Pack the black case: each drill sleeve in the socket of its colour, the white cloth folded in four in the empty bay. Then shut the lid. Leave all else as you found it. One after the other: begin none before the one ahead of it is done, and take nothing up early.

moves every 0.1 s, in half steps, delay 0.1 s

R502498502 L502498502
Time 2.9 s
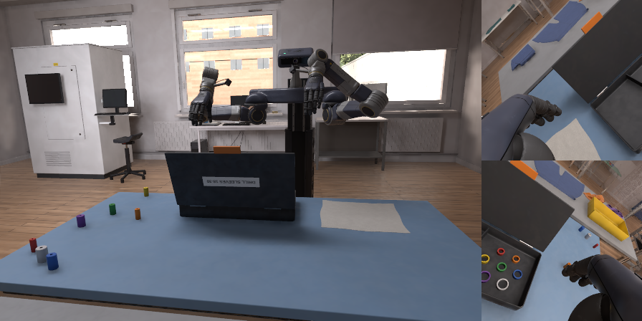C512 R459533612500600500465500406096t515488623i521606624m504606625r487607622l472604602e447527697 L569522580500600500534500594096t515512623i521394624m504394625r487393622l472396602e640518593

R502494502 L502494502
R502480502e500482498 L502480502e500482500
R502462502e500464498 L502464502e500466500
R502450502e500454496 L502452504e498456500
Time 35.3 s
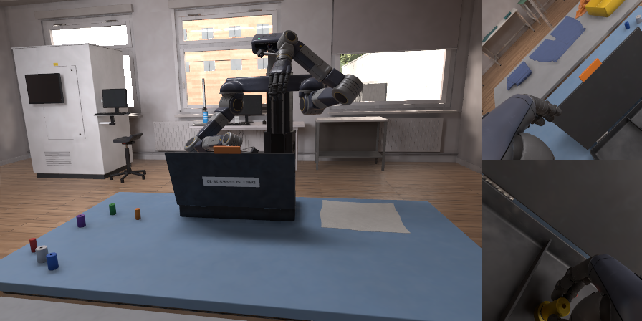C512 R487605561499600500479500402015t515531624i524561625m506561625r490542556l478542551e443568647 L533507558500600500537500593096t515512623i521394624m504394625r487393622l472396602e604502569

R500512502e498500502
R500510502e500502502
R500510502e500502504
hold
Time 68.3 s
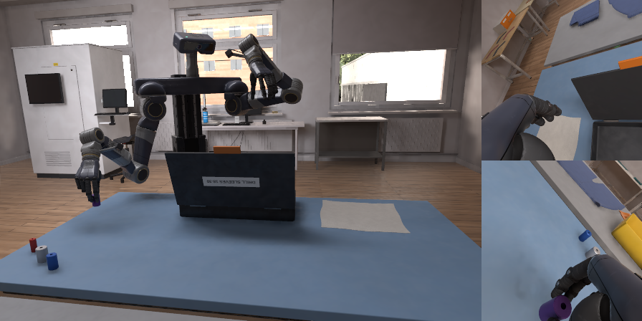C512 R366592533499600500522500402021t515528624i524563626m506563625r490541557l479541552e376589613 L518507568500600500459500591096t515512623i521394624m504394625r487393622l472396602e559502626

R566500528502464500500r500501499l500501499
R566500528502464500500
R562498526500466498500
R537498518500478498500
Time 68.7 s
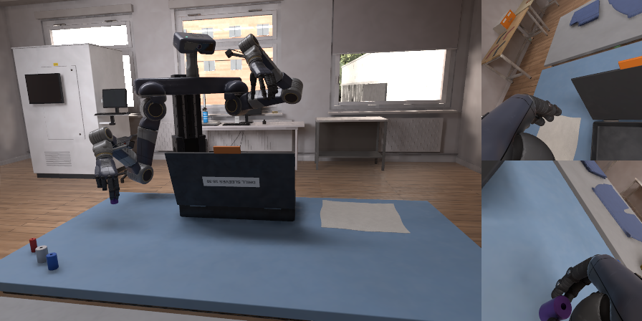C512 R380592538499600500547500412021t515528624i523563626m506563625r490542556l478542551e381590615 L518507568500600500459500591096t515512623i521394624m504394625r487393622l472396602e559502626

R512500507
hold
hold
hold
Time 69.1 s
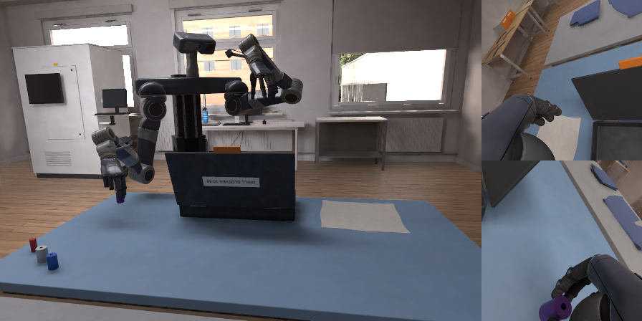C512 R383592539500600500553500415021t515528624i523563626m506563625r490542556l478542551e382590615 L518507568500600500459500591096t515512623i521394624m504394625r487393622l472396602e559502626

hold
R527498512500484500500
R556498525500468500500
R568498530500464500500
R568498528500464500500
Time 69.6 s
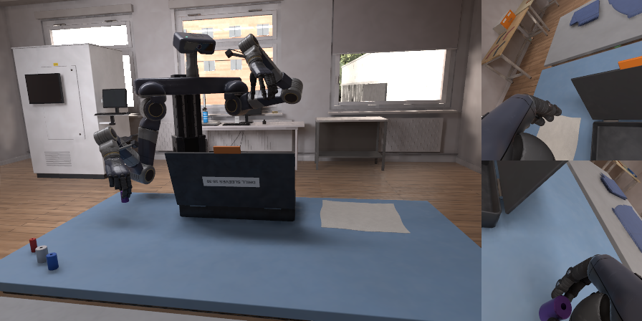C512 R389592542500600500562500422021t515528624i523563626m506563625r490542556l478542551e383591615 L518507568500600500459500591096t515512623i521394624m504394625r487393622l472396602e559502626

R568498530500462500500
R568498530500464498500
R580498533500468498500e510502507
R591498539500472500500e517504511
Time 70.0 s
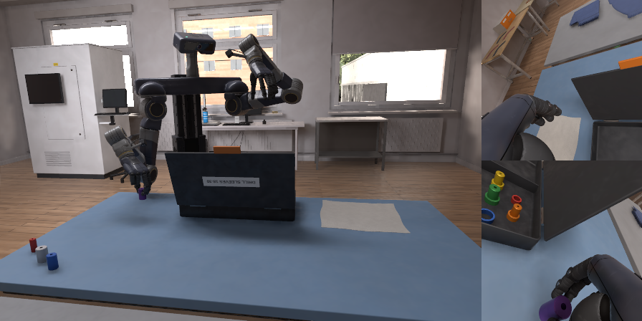C512 R404592548500600500581500442021t515528624i523563626m506563625r490542556l478542551e386591616 L518507568500600500459500591096t515512623i521394624m504394625r487393622l472396602e559502626

R597498540500484500500e527506514
R601498540500494498500e533506520
R598498538500504498500
R598498538500512500500
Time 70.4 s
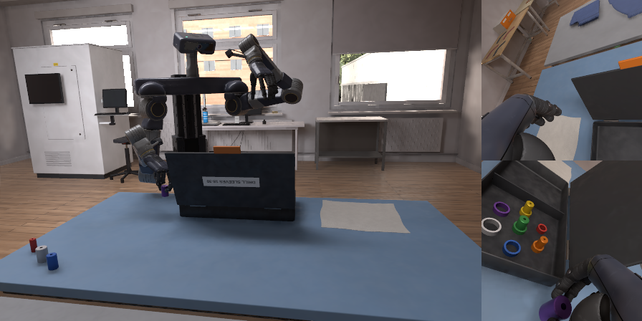C512 R425592555500600500588500453021t515528624i523563626m506563625r490542556l478542551e391592619 L518507568500600500459500591096t515512623i521394624m504394625r487393622l472396602e559502626

R599498540500518500500
R597498540500520498500
R597498538500520498500
R598498538500520498500
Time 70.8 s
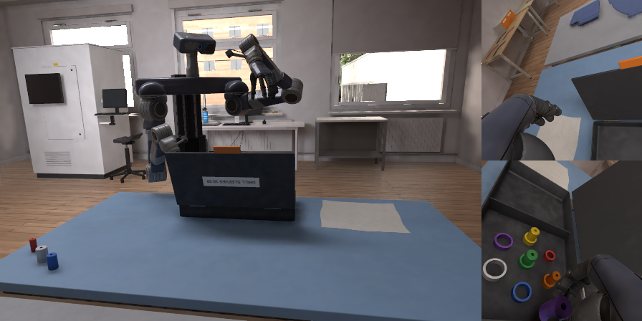C512 R447592564499600500582501443021t515528624i523563626m506563625r490542556l478542551e397593624 L518507568500600500459500591096t515512623i521394624m504394625r487393622l472396602e559502626

R598500536500522500500e463488386
R596500536500522500500e485476353
R586498533500520498500
R574502530500518496500
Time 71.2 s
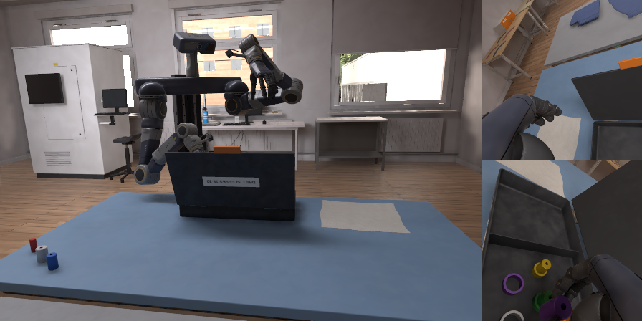C512 R468592571499600500573501431021t515528624i523563626m506563625r490542556l478542551e391590602 L518507568500600500459500591096t515512623i521394624m504394625r487393622l472396602e559502626

R555516523500512498500
R533530516500508498500
R515540509
R502540504
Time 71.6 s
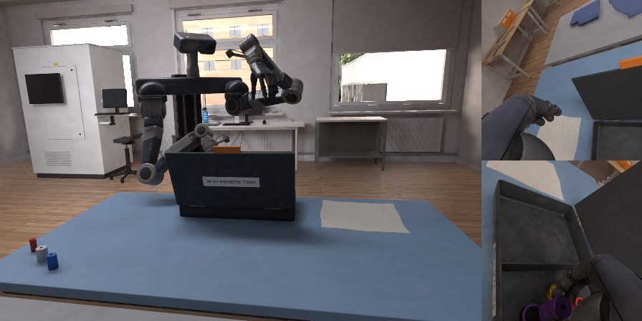C512 R481596576499600500565500424021t515528624i523563626m506563625r490542556l478542551e398587593 L518507568500600500459500591096t515512623i521394624m504394625r487393622l472396602e559502626

R498524500
hold
R498500502
hold
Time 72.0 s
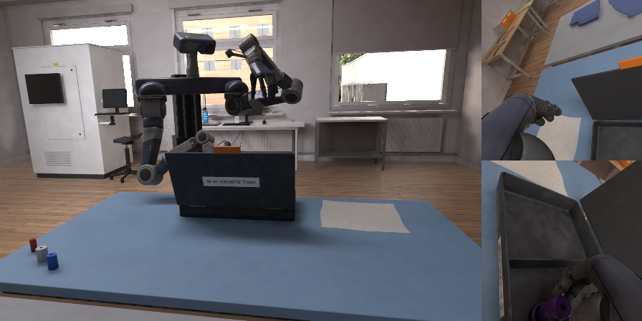C512 R482601576500600500565500424021t515528624i523563626m506563625r490542556l478542551e396589599 L518506568500600500459500591096t515512623i521394624m504394625r487393622l472396602e559502626

hold
R498504500
R496512500
R496514500
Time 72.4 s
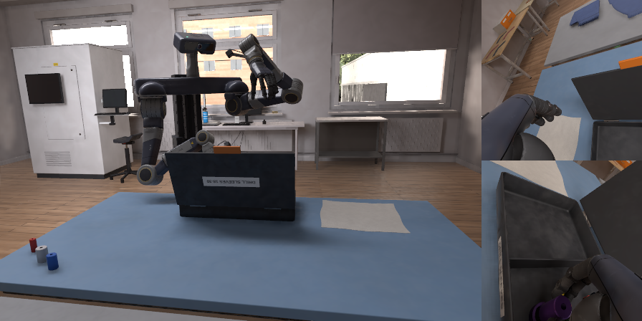C512 R482602576500600500565500424021t515528624i523563626m506563625r490542556l478542551e396590599 L518507568500600500459500591096t515512623i521394624m504394625r487393622l472396602e559502626

R498510500
R498510500
R498510502
R498512502
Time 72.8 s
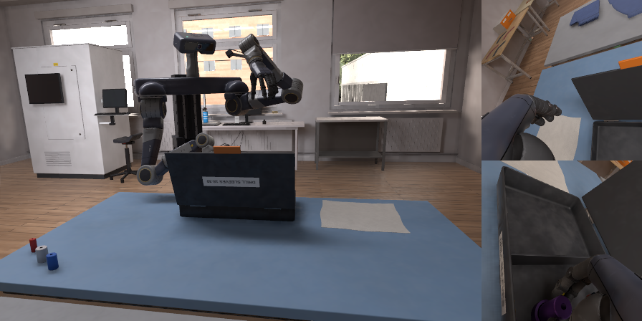C512 R481605576500600500565500424021t515528624i523563626m506563625r490542556l478542551e395590603 L518507568500600500459500591096t515512623i521394624m504394625r487393622l472396602e559502626

R498512502
R498512502e496500502
R498510500e496500498
hold
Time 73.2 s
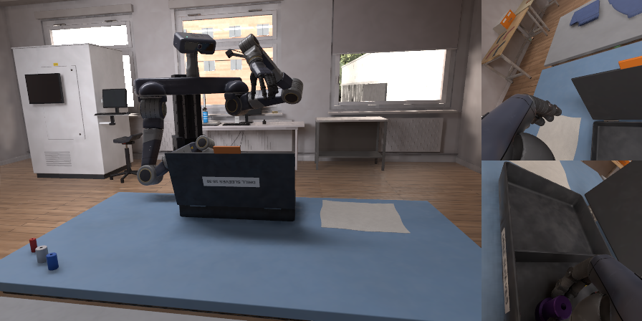C512 R482608576500600500565500424021t515528624i523563626m506563625r490542556l478542551e394591606 L518507568500600500459500591096t515512623i521394624m504394625r487393622l472396602e559502626

hold
Rt500512497i499494498m500495498r500501500
Rt500504499i500498499m500498499
Rt500499500i500501500m500501500r500499500
Rt500498500i500502500m500502500r500499500
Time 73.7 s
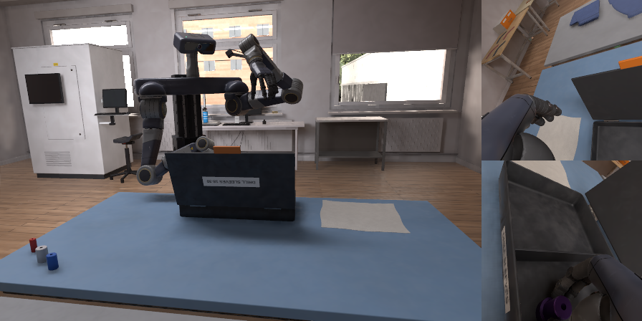C512 R482608576500600500565500424022t515527624i524564625m506563625r490543556l478542551e394591606 L518507568500600500459500591096t515512623i521394624m504394625r487393622l472396602e559502626

Rt500497500i500503500m500503500
R498500502
hold
Rt500501500i500502500m500502500r500498502l500499501
R498496502r500499506l501498505
R498478502r500499506l500498504
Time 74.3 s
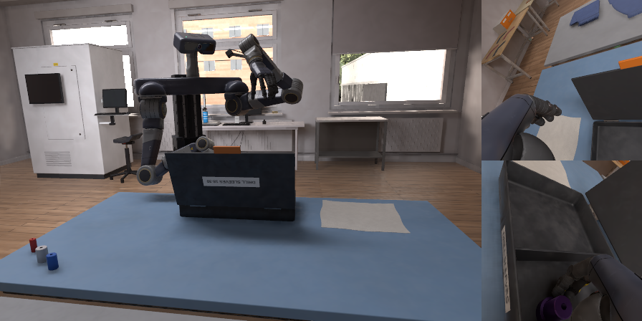C512 R481608576500600500565500424029t514524624i524567625m506567625r490541557l478542551e394591606 L518507568500600500459500591096t515512623i521394624m504394625r487393622l472396602e559502626

R498458500m501501500l501498506
R492444498500498500500r500500502
R482440495500494500500r500500504l501499504
R461454488500490500500t501505499i500497499m500497499r500500503l500500502
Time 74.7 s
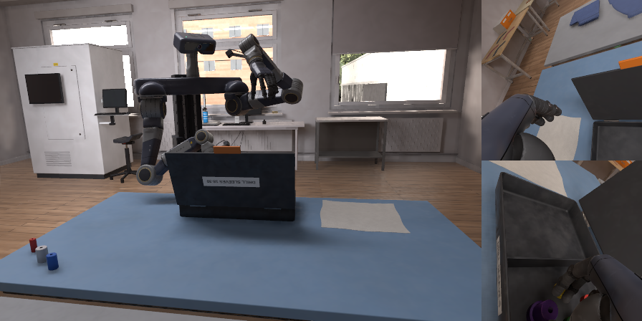C512 R480599576500600500566500425029t515525624i524568625m506568625r490540563l479539558e396589599 L518507568500600500459500591096t515512623i521394624m504394625r487393622l472396602e559502626

R441474480500486502500t500502500i500499500m500499500
R420490473500480502500t501505499i500498499m500497499e476522602
R406498470500474500500t501510498i499495499m500495499r500500497l500500498
R400500468500472500500t500498500i500501500m500501500r500500501l501500500
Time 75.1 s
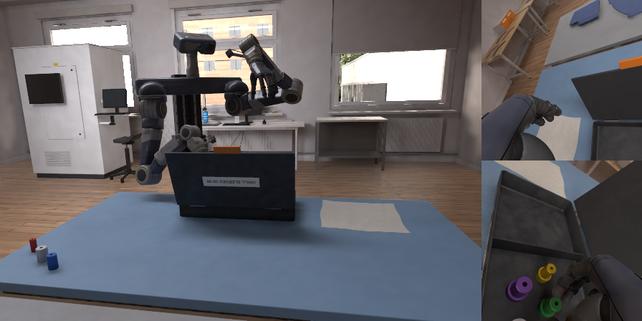C512 R466594570500600500575500434022t515529624i524566625m507566625r490540565l479539559e392591608 L518507568500600500459500591096t515512623i521394624m504394625r487393622l472396602e559502626

R400498464498472500500t499496501i500502501m500502501r500500501l500500501
R400500462498472502500
R398502462500474502500
R396502462500476502500
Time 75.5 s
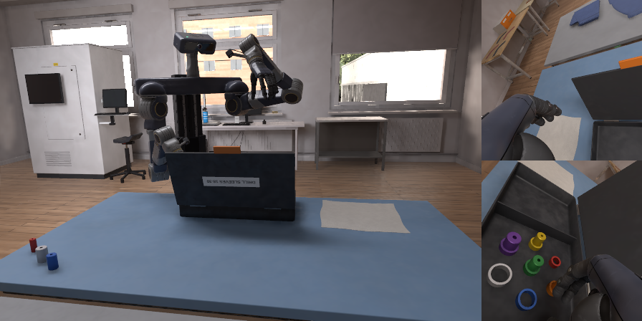C512 R445594563500600500587499450025t515527624i524567625m507567625r490540566l478539560e399593627 L518507568500600500459500591096t515512623i521394624m504394625r487393622l472396602e559502626

R398500462500478502500
R401500458500484502500e441494452
R403500454500490500500e435490454
R407500450500500500500
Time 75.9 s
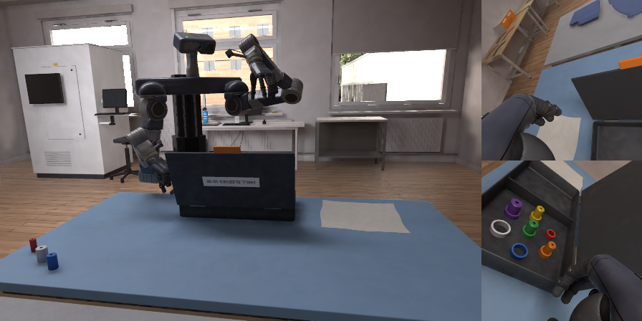C512 R423594554500600500593500463025t515527624i524567625m507567625r490540566l478539560e391592618 L518507568500600500459500591096t515512623i521394624m504394625r487393622l472396602e559502626

R410498443500508500500
R414498439500518502500
R416500435500526502500
R420500433500532500500
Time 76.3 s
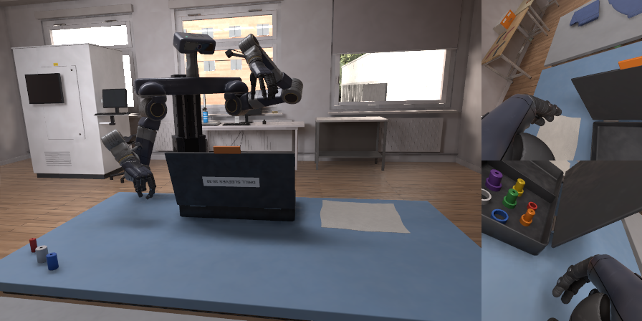C512 R403594541500600500589500455025t515527624i524567625m507567625r490540566l478539560e379589610 L518507568500600500459500591096t515512623i521394624m504394625r487393622l472396602e559502626

R420498431498536500500
R422498431498536502500e462478474
R422500431498536502500
R422500431498538500500
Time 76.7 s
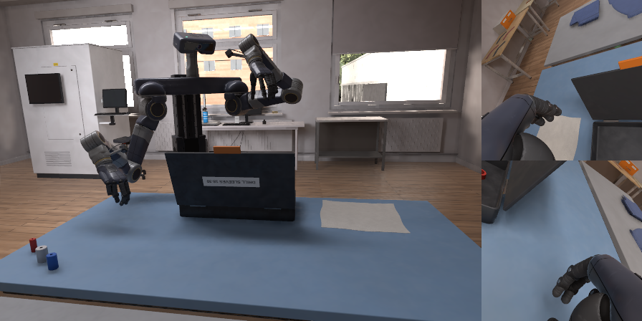C512 R386594525500600500575500434025t515527624i524567625m507567625r490540566l478539560e371585604 L518506568500600500459500591096t515512623i521394624m504394625r487393622l472396602e559502626

R422498431500538500500
R422498431500536502500
R424498429498536502500
R424500429498538502500
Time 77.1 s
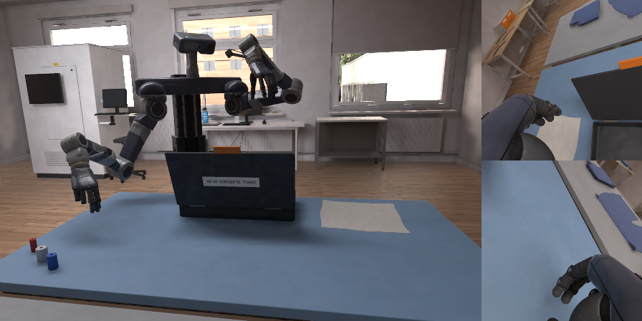C512 R368594510500600501554501416025t515527624i524567625m507567625r490540566l478539560e364579597 L518507568500600500459500591096t515512623i521394624m504394625r487393622l472396602e559502626

R424500431498538502500
R424498431498538502500
R424498431498536502500
R424500433498536502500
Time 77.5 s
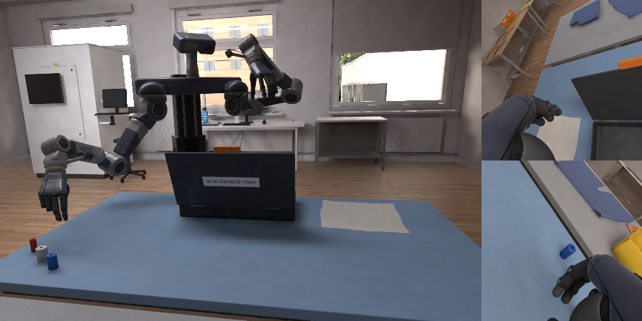C512 R351594494500600501528501404025t515527624i524567625m507567625r490540566l478539560e360572588 L518507568500600500459500591096t515512623i521394624m504394625r487393622l472396602e559502626

R430500438498534502500
R447504451498526502500
R464510468498518502500
R483522485498510502500
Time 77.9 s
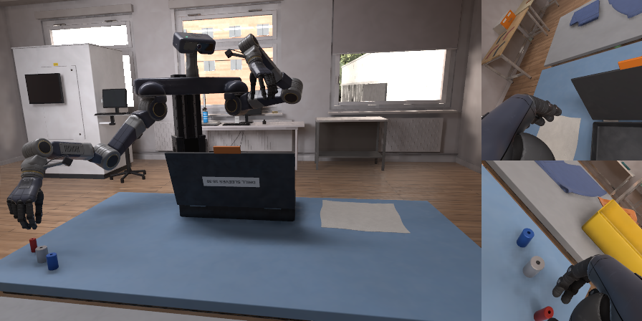C512 R337595482500600501507501400025t515527624i524567625m507567625r490540566l478539560e358563578 L518507568500600500459500591096t515512623i521394624m504394625r487393622l472396602e559502626

R494530496
R500522502
R502506502500500500500
hold
